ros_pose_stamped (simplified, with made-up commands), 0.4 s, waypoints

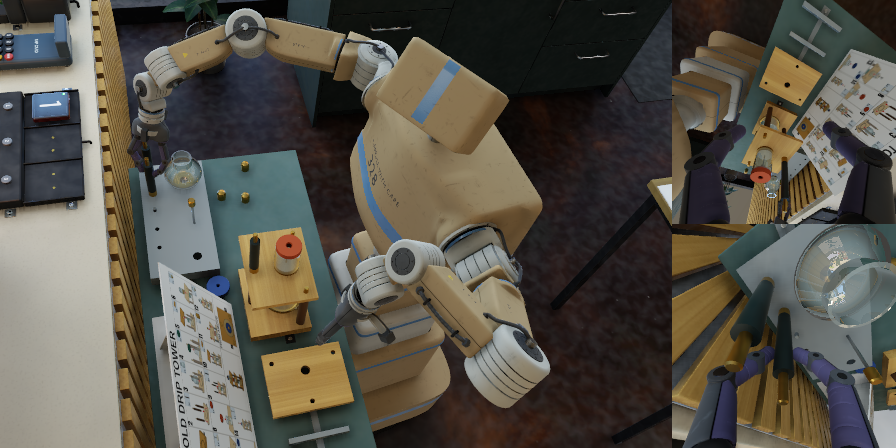R 549 -382 104, 20 28 -94, -80 59 0, 18, tips 0 -18 146, 0 17 147. L 289 241 317, 7 -16 -98, 92 40 0, 90, tips 0 54 146, 0 -53 147. Base. Camera 614 665 1436, -29 -47 -83, -93 35 13
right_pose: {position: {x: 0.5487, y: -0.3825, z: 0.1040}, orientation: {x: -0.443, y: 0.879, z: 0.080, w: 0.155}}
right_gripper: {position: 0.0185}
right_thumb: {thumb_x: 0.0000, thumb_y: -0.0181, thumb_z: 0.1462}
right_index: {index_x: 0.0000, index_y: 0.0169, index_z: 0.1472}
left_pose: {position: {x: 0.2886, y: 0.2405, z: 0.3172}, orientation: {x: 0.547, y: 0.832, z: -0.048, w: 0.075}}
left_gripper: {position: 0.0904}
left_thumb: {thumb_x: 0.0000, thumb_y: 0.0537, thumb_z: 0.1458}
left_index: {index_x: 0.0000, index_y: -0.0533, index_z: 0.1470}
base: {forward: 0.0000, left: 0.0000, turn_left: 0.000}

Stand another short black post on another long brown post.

right_pose: {position: {x: 0.5486, y: -0.3819, z: 0.1305}, orientation: {x: -0.443, y: 0.879, z: 0.080, w: 0.155}}
right_gripper: {position: 0.0004}
right_thumb: {thumb_x: 0.0000, thumb_y: 0.0050, thumb_z: 0.1346}
right_index: {index_x: 0.0000, index_y: -0.0163, index_z: 0.1282}
left_pose: {position: {x: 0.2887, y: 0.2406, z: 0.3172}, orientation: {x: 0.547, y: 0.832, z: -0.049, w: 0.075}}
left_gripper: {position: 0.0907}
left_thumb: {thumb_x: 0.0000, thumb_y: 0.0536, thumb_z: 0.1459}
left_index: {index_x: 0.0000, index_y: -0.0536, index_z: 0.1470}
base: {forward: 0.0002, left: 0.0001, turn_left: 0.000}
